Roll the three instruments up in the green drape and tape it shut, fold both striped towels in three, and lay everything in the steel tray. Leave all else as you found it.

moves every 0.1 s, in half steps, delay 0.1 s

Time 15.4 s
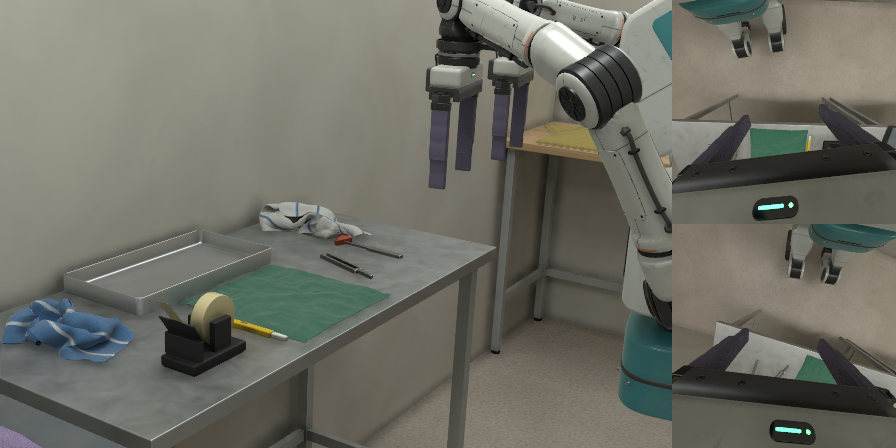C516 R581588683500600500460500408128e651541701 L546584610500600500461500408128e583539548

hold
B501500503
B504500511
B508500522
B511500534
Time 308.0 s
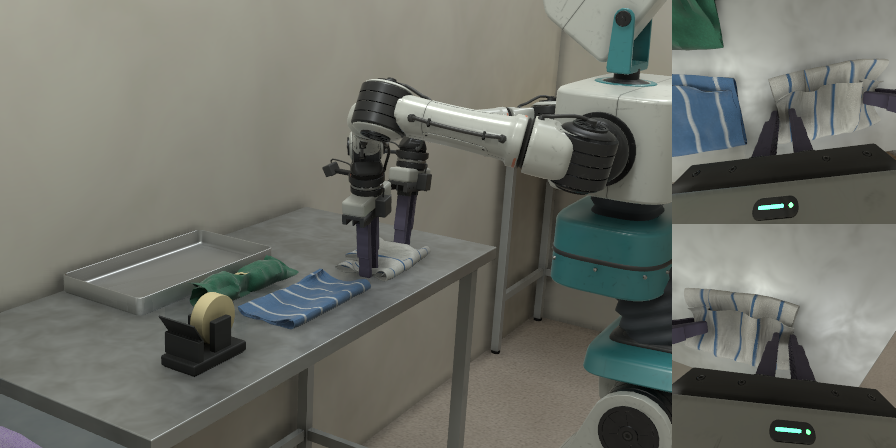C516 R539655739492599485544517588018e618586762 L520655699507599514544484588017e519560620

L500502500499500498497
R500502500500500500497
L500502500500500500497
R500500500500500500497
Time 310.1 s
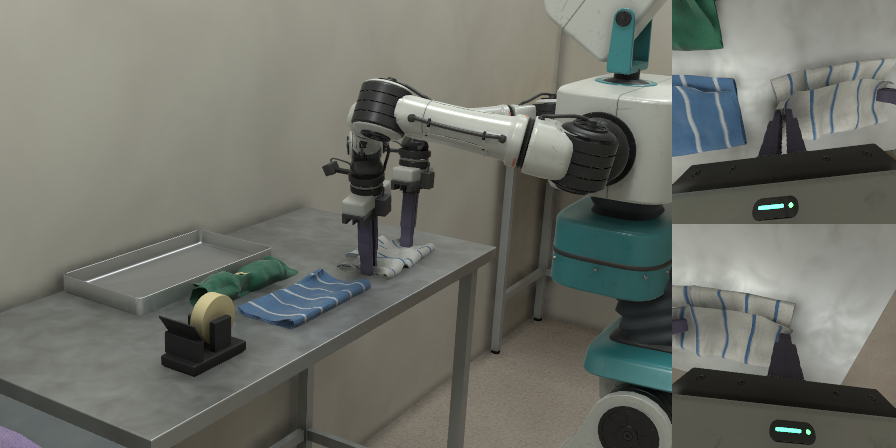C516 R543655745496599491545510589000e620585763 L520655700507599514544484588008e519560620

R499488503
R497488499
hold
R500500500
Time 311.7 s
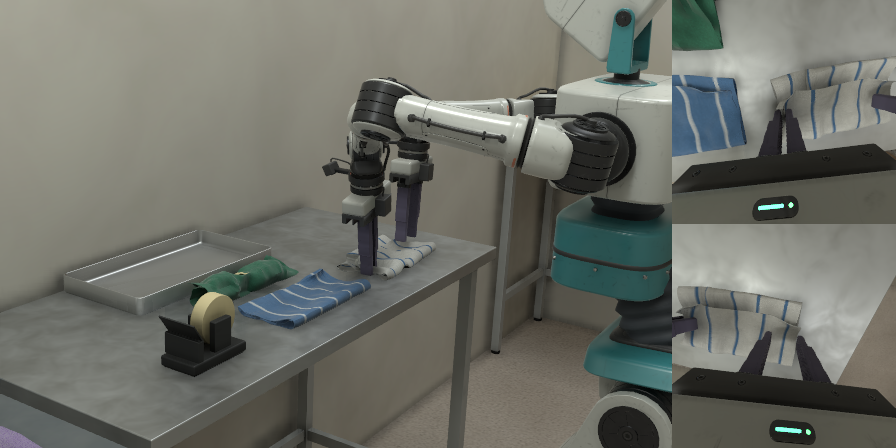C516 R542650743497600494545507589046e618582762 L520655700507599514544484588008e519560620

hold
R501502502
R502504506
R503506508
R504506509
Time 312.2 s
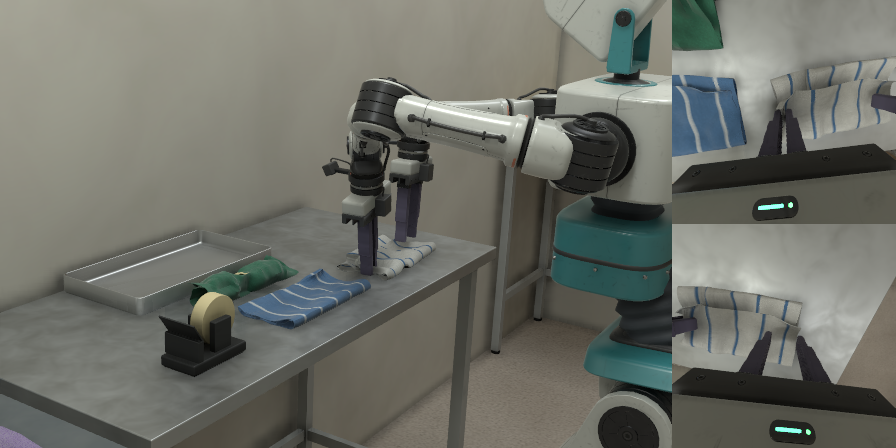C516 R542650743497600494545507589046e618582762 L520655700507599514544484588008e519560620

R503508508
R502512506
R501514504
R501512502
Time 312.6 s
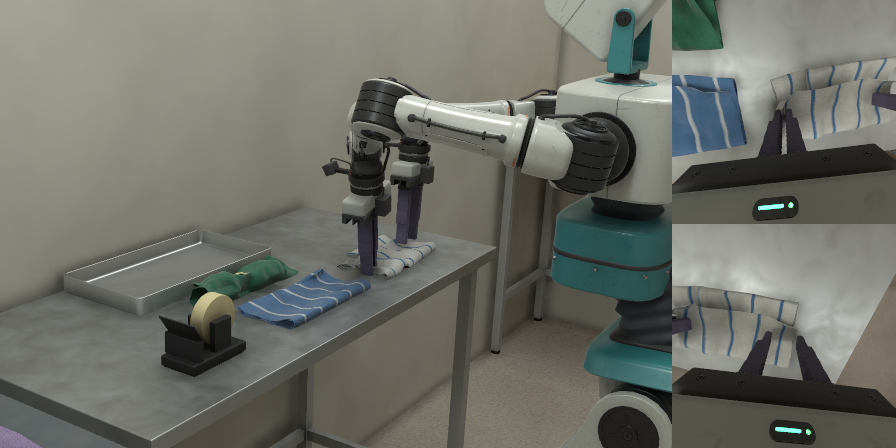C516 R542652745497600494545507589046e618583762 L520655700507599514544484588008e519560620

R500512500
R500512500
R500508500
R500506500
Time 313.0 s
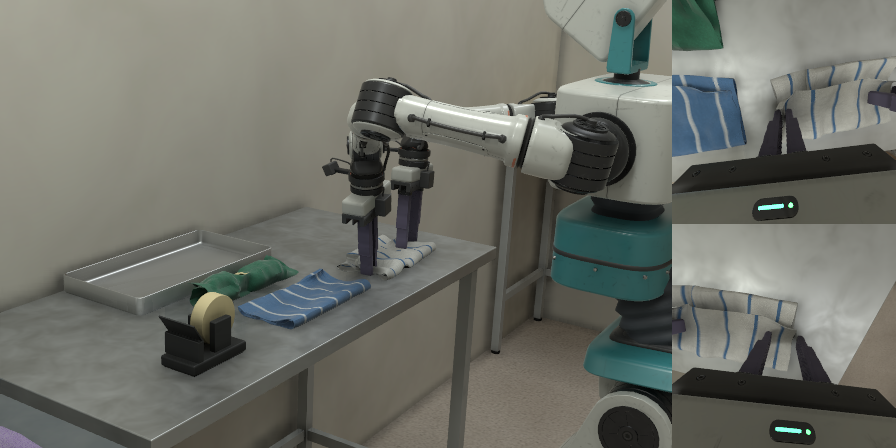C516 R542655745497600494545507589046e619584762 L520655700507599514544484588008e519560620

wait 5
R498502501
hold
hold
R497502499502500499497
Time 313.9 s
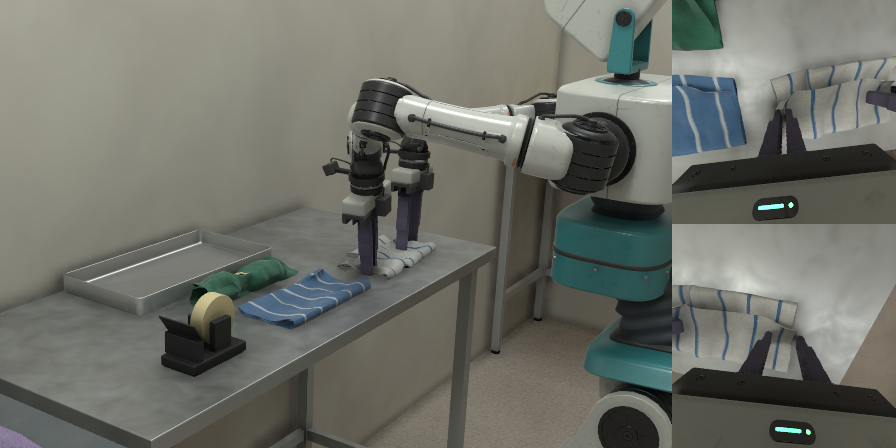C516 R542655745497600494545507589046e619584762 L520654700507599514544484588008e519560620

R496504498503500498500
hold
R498502497502500499497
R497502495500500500500
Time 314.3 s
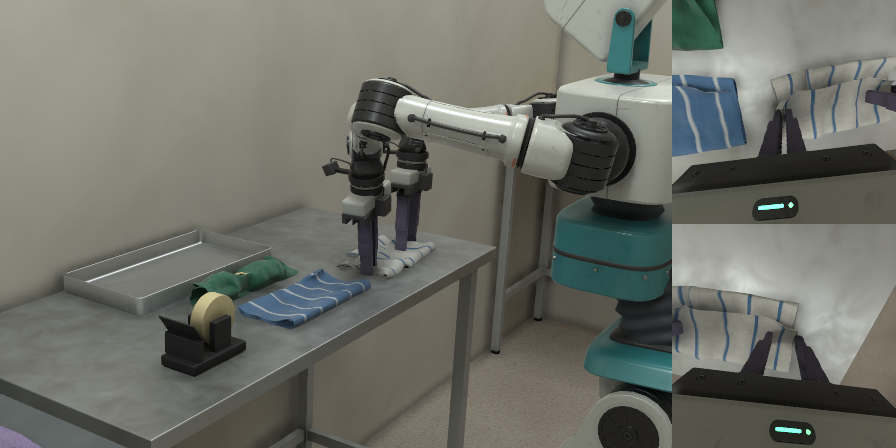C516 R542655745498600495545505589043e617584761 L520655700507599514544484588008e519560620

R498504494498500501497
R498504494
R498502494500500500497
R498502494
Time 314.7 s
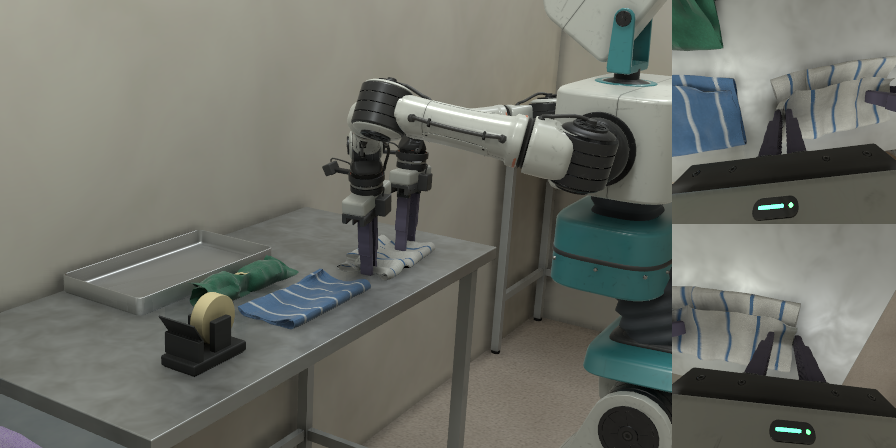C516 R541655744497600495545506589037e617584761 L520654700507599514544484588008e519560620

R497502495497500499497
R497502495496500501500
R497502495497500502497
R497502495
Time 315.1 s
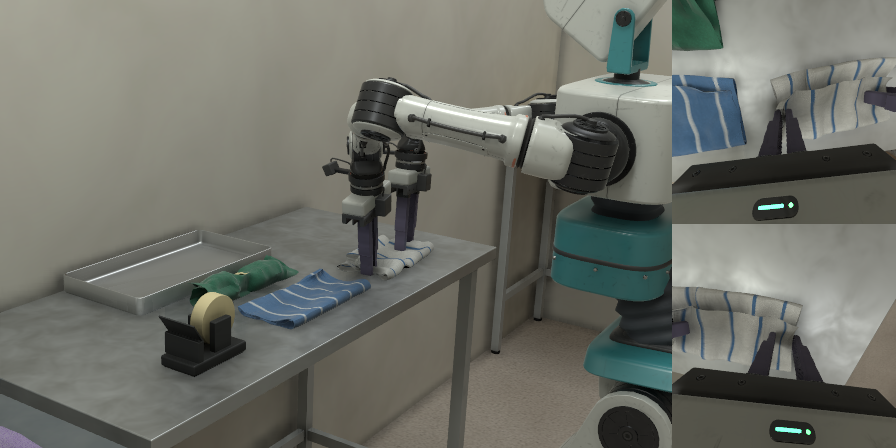C516 R541655743497600493545507589031e617585761 L520655700507599514544484588008e519560620

R497502495498500501497
R496502493497500502500
R497502495496500501497
hold
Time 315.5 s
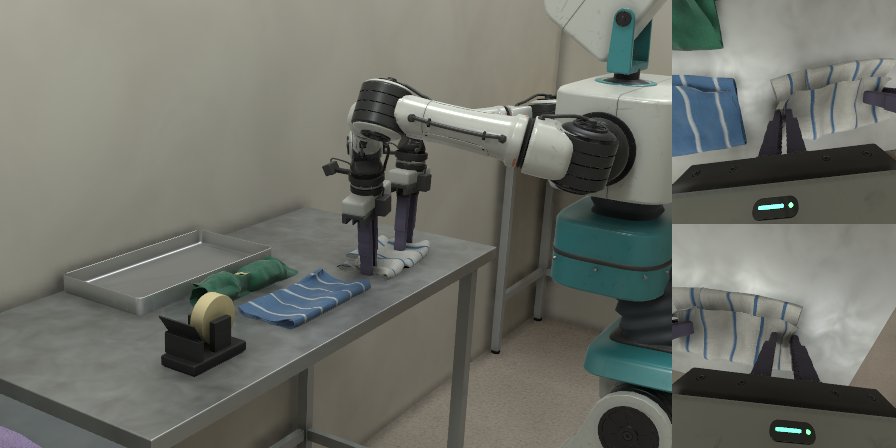C516 R540655742496600492545509589026e617585761 L520655700507599514544484588008e519560620

R498502497500500500497
hold
R500502500500500500497
hold
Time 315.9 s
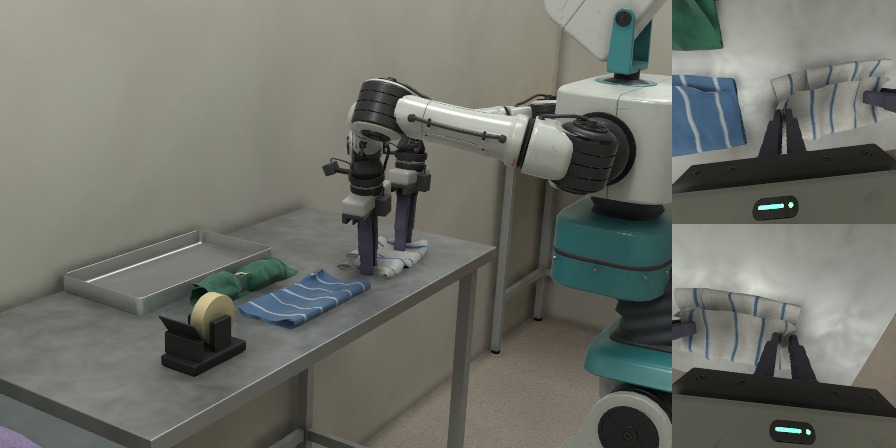C516 R540655741496599491545510589020e617585761 L520655700507599514544484588008e519560620

R501502502500500500497
hold
R501502502500500500497
L500504500499500498497
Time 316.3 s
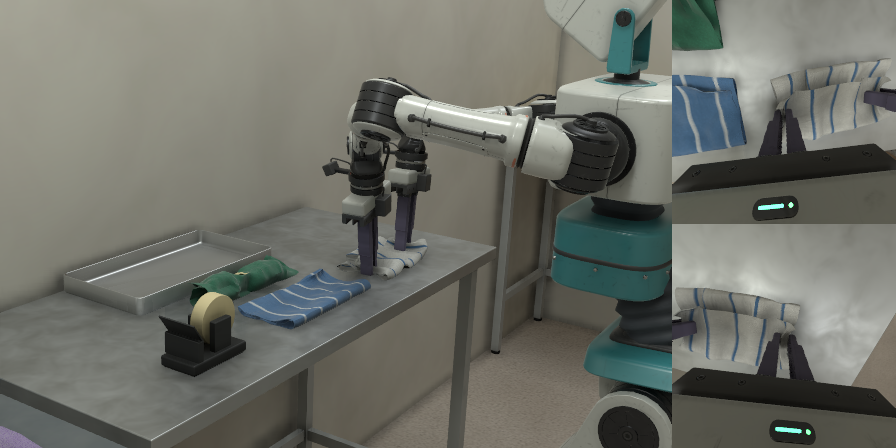C516 R540655741495599491545510589016e617585761 L520655700507599514544484588008e519560620

R500502500497500499496
L500504500500500500500
R501498502498498501496 L500502500500498500500
R500496500497498502505 L502504499502498499500
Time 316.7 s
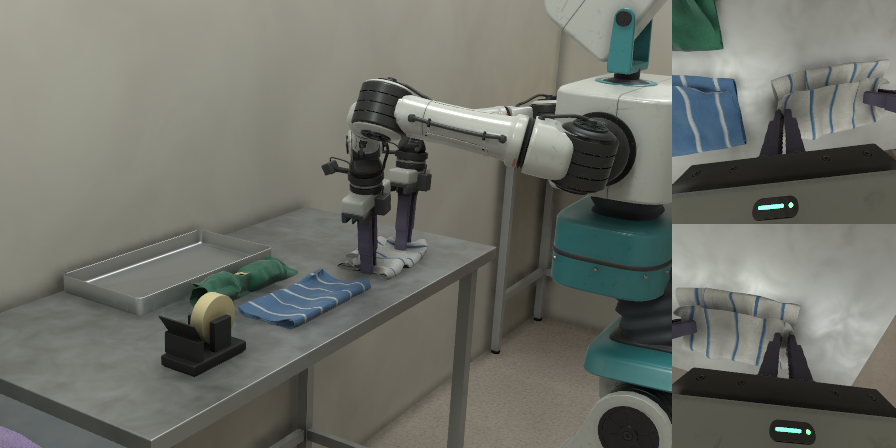C516 R540655741495599490545511589014e617585761 L520654700507599515544483588006e519560620

R499492498492498503500 L503500501503500498500
R498486497491500504500 L502494503505500497500
R497480495489502505500 L502486506507500496500
R496476491487500506500 L502480506508502494500
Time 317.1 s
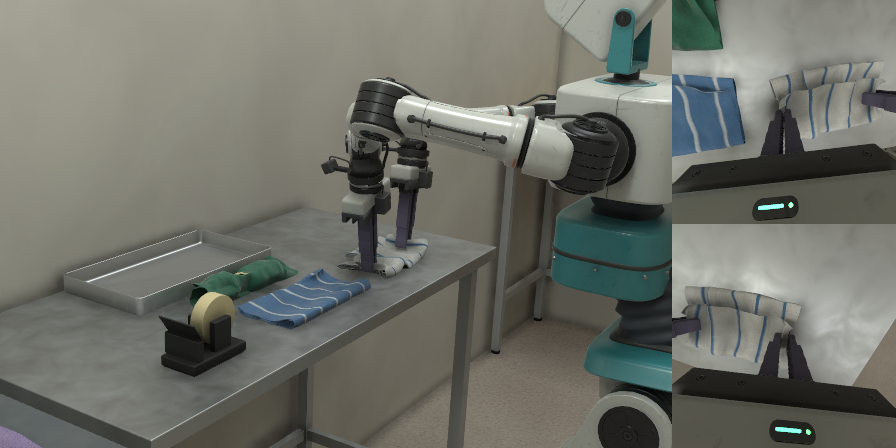C516 R540653740493599485544517588013e619585762 L521653700508598518543480588004e519560618

R496474491487500506500 L503474508511502495497
R497474492489502505500 L503472508509500496500
R498470489489502505500 L504468507508502494500
R499466488492504506500 L503466505508504494505
